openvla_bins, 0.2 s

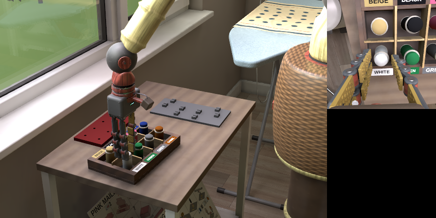R -106 114 1391, 1 90 45, 51 -39 76, 37. Camera 1541, -1 -90 -44

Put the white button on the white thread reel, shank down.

130 107 118 128 128 127 149
